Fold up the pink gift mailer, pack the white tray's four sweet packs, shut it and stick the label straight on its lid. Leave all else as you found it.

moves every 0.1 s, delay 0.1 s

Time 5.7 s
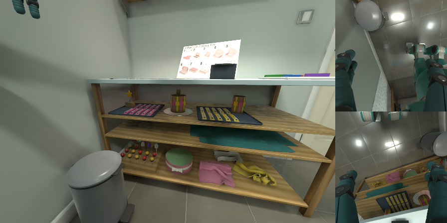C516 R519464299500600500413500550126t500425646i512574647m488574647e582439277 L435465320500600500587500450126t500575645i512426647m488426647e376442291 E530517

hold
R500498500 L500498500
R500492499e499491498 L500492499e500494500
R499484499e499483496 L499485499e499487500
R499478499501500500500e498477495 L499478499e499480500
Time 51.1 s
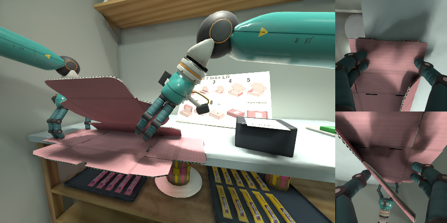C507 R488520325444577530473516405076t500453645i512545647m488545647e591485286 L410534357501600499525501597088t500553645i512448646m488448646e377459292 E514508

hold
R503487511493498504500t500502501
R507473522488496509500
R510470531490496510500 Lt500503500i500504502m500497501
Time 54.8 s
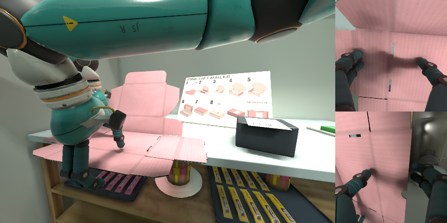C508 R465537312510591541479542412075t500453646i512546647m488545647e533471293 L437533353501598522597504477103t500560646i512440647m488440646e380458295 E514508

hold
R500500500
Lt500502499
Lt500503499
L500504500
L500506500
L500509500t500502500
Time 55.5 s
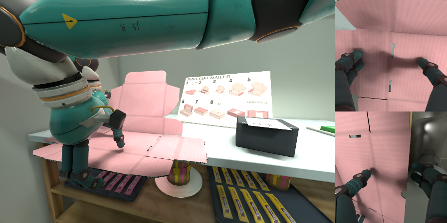C508 R465537311510591541479542412075t500453646i512546647m488545647e533471293 L437533353501598522597504477104t500561645i512440647m488440646e380459295 E514508

L500512500
L499513499
Lt500503501
hold
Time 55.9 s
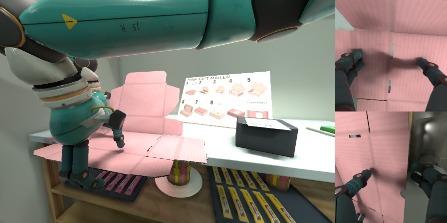C508 R465537311510591541479542412075t500453646i512546647m488545647e533471293 L437533353503598522597502477104t500561645i512440647m488440646e380459294 E514508

hold
R501501511 L500513500
R502499519 L500515500
R503491517 L500517500m500501500
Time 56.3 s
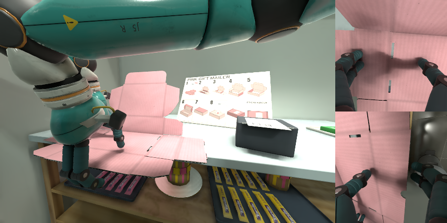C507 R466537314510591541479542412075t500453646i512546647m488545647e533471293 L437533353504598522597502477103t500560645i512440647m488440646e379459294 E514508

R502481511 Lt500504501
R501475508 Lm500501501
R502473510
R503473514m500498499
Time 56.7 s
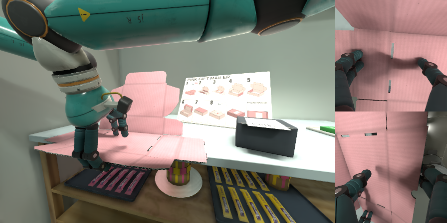C507 R466529318510591541479542412078t500453646i512548647m488548647e535466294 L437533353504597522597501477103t500560646i512440647m488439646e379459294 E514508

R504475518i500497500 Lt500505500m500502501
R505480523m500497499
R505485527i500495500 Lt500505499
R506491530497500501500m500495500
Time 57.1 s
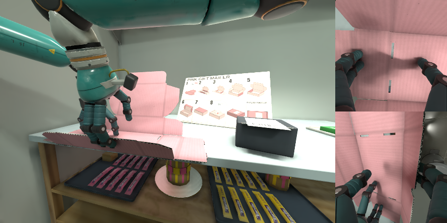C507 R468520325510591541479542412079t500453646i512550647m488550646e536462294 L437533353504597522597501477103t500560646i512440647m488440647e379459295 E514508

R507498531495500502500i500493500m500494500 Lt500505499
R508506531493500502500i500492500m500493500
R507511529491500502500m500492500 L499518499
R505514525490501502500i500491500 Lt500505500
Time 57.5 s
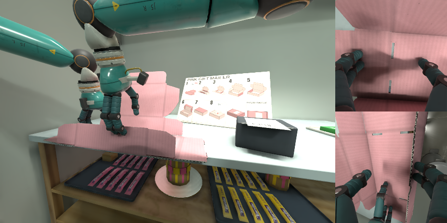C507 R471519335508593535478536409079t500453646i512550647m488549646e537463294 L437533354503597522597502478104t500561645i512440647m488440647e379459295 E514508

R504515520491501502500
R503511513495500502500i500492500m500494501
hold
R501505505 L500518499
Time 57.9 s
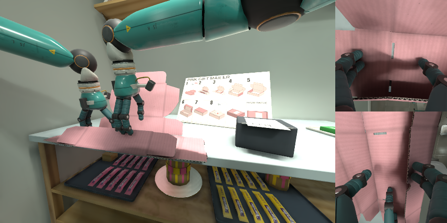C507 R472523341505597523477523406077t500453646i512547646m488547646e535467294 L437533354503597522597502478104t500561645i512440647m488440647e379459295 E514508

hold
Ri500492499m500493500
Lm500501501
Ri500491500
Ri500492500
Rm500493500
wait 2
Ri500492501
hold
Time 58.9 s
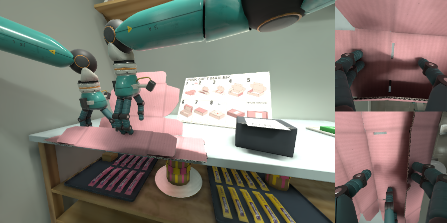C507 R472523341505597523477523405076t500453646i512546646m488546646e535467294 L437533354503597522597502478104t500561645i512440647m488440647e379459295 E514508

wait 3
Lt500506500
hold
Lm500501500
hold
R501504502
R498497492504500499500
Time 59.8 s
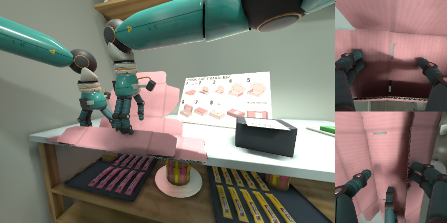C507 R472523341505597523477523405075t500453646i512545647m488545646e535467294 L437533354504597522597501478104t500561646i512440647m488440646e379459295 E514508

R495490480507500498500
R493490470506500498500
R495492467t500499500i500498500m500500501 Lt500506499
R505486472497500500500i500501500m500504500
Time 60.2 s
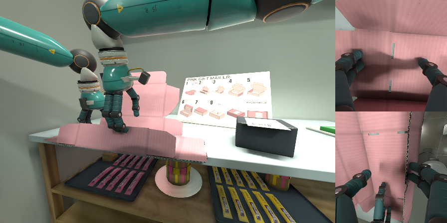C507 R470518330507595530478531408070t500453646i512540647m488540647e538463294 L437533354504597522597501478104t500561646i512440647m488440646e379459295 E514508

R515479479493497501500t500498500i500503500m500507500 Lm500500501
R521483482494485498500i500506500
R522492482497471494500i500507500m500505500
R521500483498464492500t500499500
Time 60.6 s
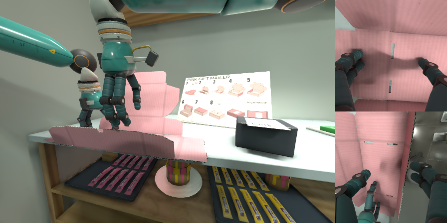C507 R477511320504597525499525403077t500451646i512545647m488547647e548459295 L437533353503597522597502478104t500561645i512440647m488440646e379459295 E514508

R520503485499464492500t500498500i500504500m500502500
R520505485499464492500
R520505486499464492500t500498500i500503500m500502500
R520504486499463492500
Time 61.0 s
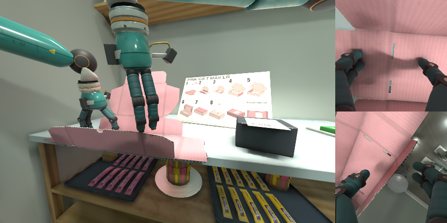C507 R486512313501596526552522418082t500450646i512549647m488549647e559459295 L437533353503597522597502478104t500561645i512440647m488440647e379459295 E514508

R519504486499463492500t500498500m500502500
R519504486499464492500e522498497
R520504486499464492500t500498500i500502500m500502500e522498496
R520506486499464492500e523498495
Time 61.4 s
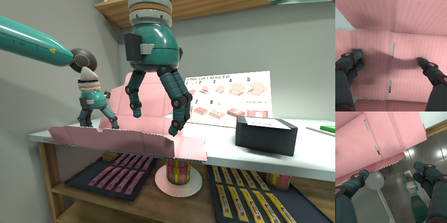C507 R494512306498597526589513457085t500448646i512550647m488550647e570458294 L437533354503597522597502478104t500561645i512440647m488440647e379459295 E514508

R520508487499465492500i500502500m500502500e523501495 Lt500505500
R519513489499470493500t500499500
R517517493499478495500t500498500i500502500m500502500
R516523498499488498500 L499519499m500500501
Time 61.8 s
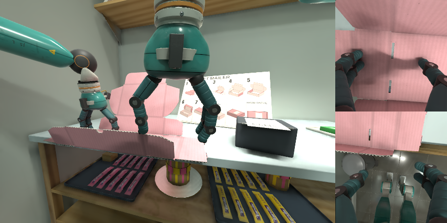C507 R502518300497597524600504499088t500447646i512552647m488552647e579460292 L437533353503597522597502478104t500561645i512440647m488440647e379459295 E514508

R515528501i500502500m500502500
R514532502
R513532502 Lt500506500
R508521502
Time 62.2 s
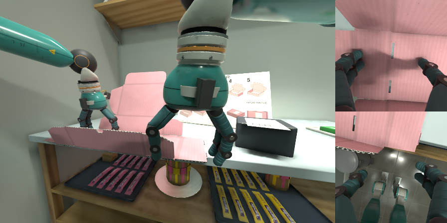C507 R508529300496597524600504503091t500446646i512553647m488554647e584466291 L437533353503597522597502478104t500561645i512440647m488440647e379459295 E514508

R503508502
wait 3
Lm500499500
R499501504
hold
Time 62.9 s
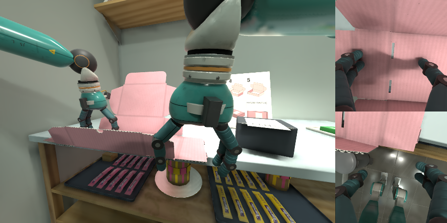C507 R509532300496597524600504503091t500446646i512554647m488554647e586470290 L437533353503597522597502478104t500561646i512440647m488440647e379459295 E514508

hold
hold
R504502515
R508502529
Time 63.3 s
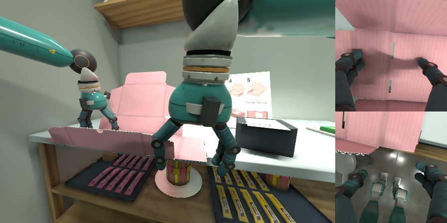C507 R509532301496597524600504503091t500446646i512554647m488554647e586470290 L437533353504597522597502478104t500561646i512440647m488440647e379459295 E514508

R509499534498502501500 Lt500506499
R507496533497504501500
R501495533497507501500e495495502
R493496532496509501500t500499500
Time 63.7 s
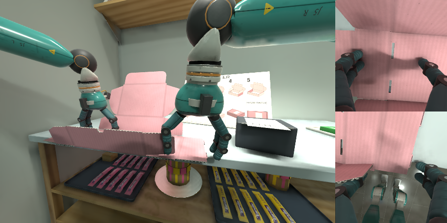C507 R512531316496598521600505497091t500445646i512554647m488554647e587469289 L437533354503597522597502478104t500561645i512440647m488440647e379459295 E514508

R483497527496511501500 Lm500499500
R476498521496511501500
R472499514497510500500t500499499
R471501508497510500500 Lt500505500
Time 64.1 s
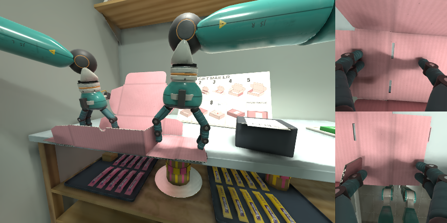C507 R503530324498599515598505481092t500445646i512554647m488554647e576469294 L437533353503597522597502478104t500561645i512440647m488440646e379459295 E514508

R471503499498509501500
R473504493498507501500
R474504489498506500500
R476504489498506500500t500499500
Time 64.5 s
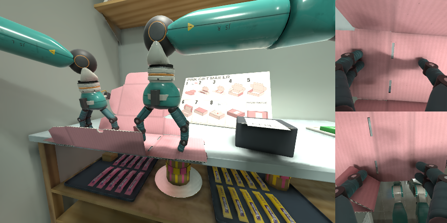C507 R493530322499599513596505471091t500445645i512554647m488554647e567470295 L437533353503597522597502478104t500561645i512440647m488440646e379459295 E514508

R485504494
R495503499 Lt500505500
Lm500499501
hold
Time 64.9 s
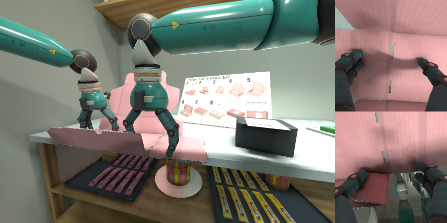C507 R488531319499599512594505467092t500445645i512554647m488554647e561471296 L437533353504597522597502478104t500561645i512440647m488440646e379459295 E514508

R500501502
R502501504t500499501
R514499514501497500500
R528498523502494500500
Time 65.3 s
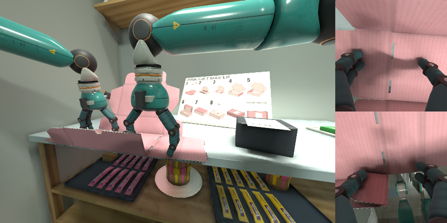C507 R490531321499599512595505469093t500444646i512554647m488554647e563470296 L437533353503597522597502478104t500561645i512440647m488440647e380459295 E514508

R537498525502492500500t500501500
R540498520502491499500
R544497511503490499500 Lt500505500
R546499504502491499500
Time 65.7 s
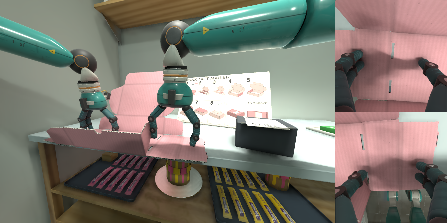C507 R507529329498599516598505482092t500445646i512554647m488554647e578469293 L437533353503597522597502478104t500561645i512440647m488440647e379459295 E514508

R540503510494501501500
R532507521486513502500 L499519499
R527510528482518502500 Lt500505500
R524510531481518503500
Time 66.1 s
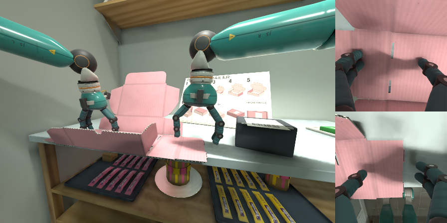C507 R521531334496600505596505472092t500445646i512554647m488554647e585471290 L437533353503597522597502478104t500561645i512440647m488440647e379459295 E514508

R520510532484515503500
R516509531489512502500
R509505521494507500500
R503502509
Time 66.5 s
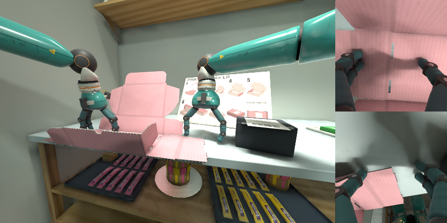C507 R529534345491598484588500452092t500445646i512554647m488554647e576475293 L437533353503597522597502478104t500561645i512440647m488440647e379459295 E514508

hold
hold
Lm500500499
Lm500501500
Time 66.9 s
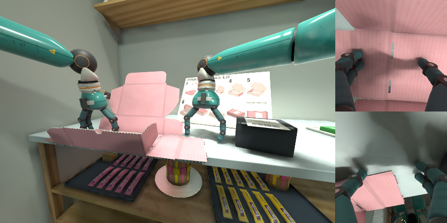C507 R529534346492598484588500452092t500445646i512554647m488554647e576475294 L437533353503597522597502478104t500561645i512440647m488440647e379459295 E514508

R500502502
hold
R500502502
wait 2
R500503517i500500499
R498504530
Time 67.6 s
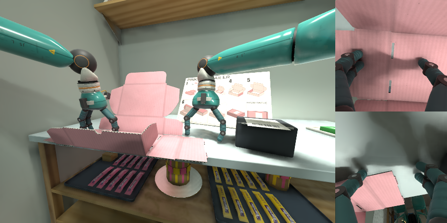C507 R530534346492598485588500452092t500445646i512554647m488554647e573475294 L437534354504597522597501478104t500561645i512440647m488440646e379459295 E514508

R488504528 Lm500501501
R479503517501500500500
R482500502503499499500
R490496490506499498500i500497501
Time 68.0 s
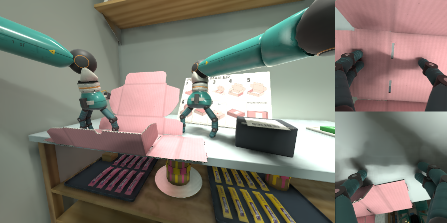C507 R524534355493599485588499452093t500445646i512556646m488554647e559474296 L437533353504597522597501478104t500561645i512440647m488440646e379459295 E514508

R496494482509499496500
R497493478511499494500 Lm500501501
R494493475513499493500
R487492474516498492500
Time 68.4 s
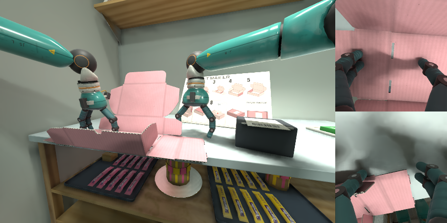C507 R522532348499600497588500453092t500445646i512554647m488554647e572472294 L437533353504597522597501478104t500561646i512440647m488440646e379459295 E514508

R480492476518498491500
R473494483516499492500
R469496490512500494500
R467498496509500495500 Lm500501501
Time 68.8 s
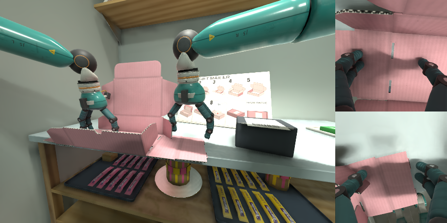C507 R515528339511597522589500454092t500445646i512554647m488554647e575465294 L437533354504597522597502478104t500561646i512440647m488440646e379459295 E514508

R467500500508501495500t500500499e465493505
R470502507507503496500
R473505514505504497500
R476507518504504498500t500499500
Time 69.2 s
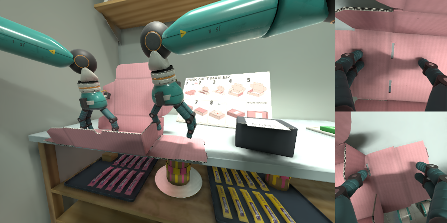C507 R500527339519592534588500452091t500446645i512554647m488554647e557464296 L437533354503597522597502478104t500561645i512440647m488440647e379459295 E514508

R479507518504504498500t500498500
R488505512
Rt500498500
R500501502500500500500t500498500 Lm500501501
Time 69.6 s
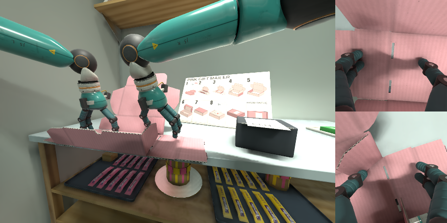C507 R494529344523590537585500448091t500446645i512554647m488554647e549465296 L437533353503597522597502478104t500561645i512440647m488440647e380459295 E514508

hold
hold
R503501499
R513498487497497501500
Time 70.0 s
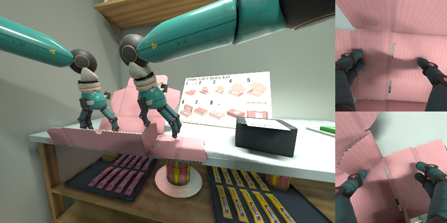C507 R493529344523590537585500448092t500445645i512554647m488554647e548465296 L437533353503597522597502478104t500561646i512440647m488440647e379459295 E514508

R525495475494495503500
R537495475493495504500 Lt500504500
R544496482491496505500
R550498489489497505500t500501500
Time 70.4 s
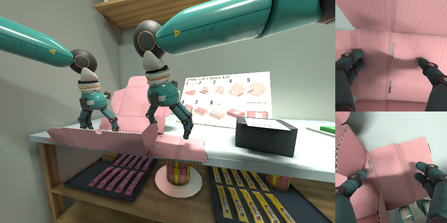C507 R505527334517593532588500453093t500444645i512554647m488554647e569463295 L437533354503597522597502478104t500561646i512440647m488440647e379459295 E514508

R549499494490498504500
R530500498494500503500
R510501501497500501500
Lm500502500
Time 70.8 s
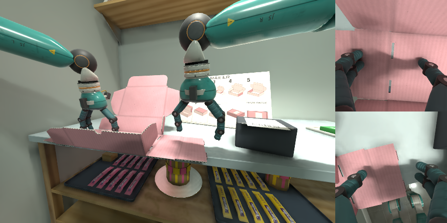C507 R521526331510597523589501455092t500445645i512554647m488554647e583463291 L437533353503597522597502478104t500561646i512440647m488440647e379459295 E514508

hold
R502499501500501500500
R509490495501503501500
R513483490502508502500
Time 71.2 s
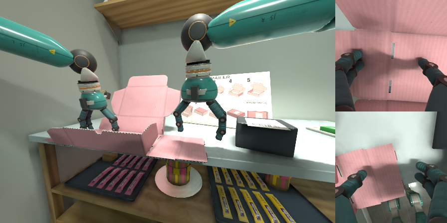C507 R522525330511597522589501455092t500445645i512554647m488554647e585462290 L437534353504597522597501478104t500561645i512440647m488440646e379459295 E514508

R507485490505518506500
R498492492507527510500
R491496494508531512500e504498498 Lm500502501
R488498495509532512500e497498501
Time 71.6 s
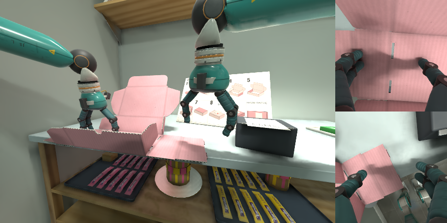C507 R523519326507596528571514431092t500445645i512554647m488554647e590460287 L437534354504597522597501478104t500561645i512440647m488440646e379459295 E514508

R488499496509532512500
R488499496509532512500
R488499496509533512500
R488499496509533512500
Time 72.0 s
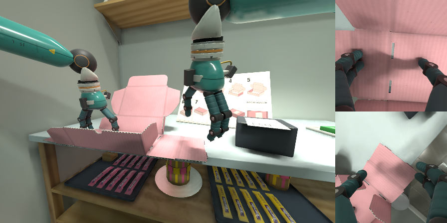C507 R518518323506592538528535410092t500445645i512554647m488554647e587461289 L437533354504597522597501477104t500561645i512440647m488440646e379459295 E514508

R488499496509532512500 Lt500503500m500502502
R489499497508529511500
R493500499505518506500
R497501502501506502500
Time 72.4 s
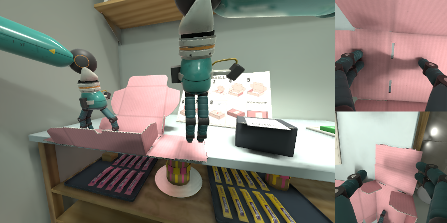C507 R514517321510588546482547414092t500445645i512554647m488554647e582463291 L437533354503597522597502478104t500561645i512440647m488440647e379459295 E514508

hold
Lt500503501
Ri500501500
Rt500496501i500504500m500504500
Rt500490502i500510501m500511501
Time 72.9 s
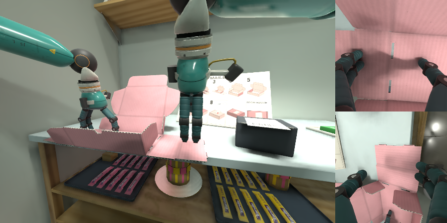C507 R513517321510588546480547414092t500445645i512554647m488554647e581463291 L437533353503597522597502478104t500561646i512440647m488440647e379459295 E514508

Rt500484501i500514501m500516500 Lt500504500m500502500
Rt500486499i500513500m500516499
Rt500491499i500511499m500510499
Rt500495499
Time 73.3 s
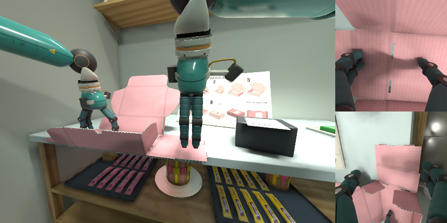C507 R513517321510588546480547414124t500429646i512569647m488571647e582463291 L437533354504597522597502477104t500561646i512440647m488440647e379459295 E514508

Lm500502501
hold
R500503502t500501500i500499500m500499500
R500507501t500507502i500495502m500495502
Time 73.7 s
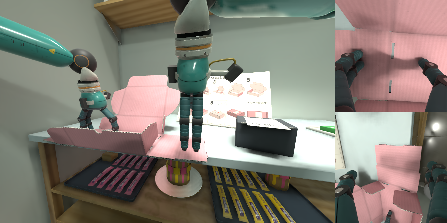C507 R513517322510588546480547414126t500425645i512574646m488574647e582463291 L437533354504597522597501478104t500561646i512440647m488440646e379459295 E514508

R500511501t500505500i500495500m500496500
R500513501t500507502i500494502m500494502
R500514502t500516504i500487503m500487503e498505501
R500514502t500501499i500497499m500497499e500504500
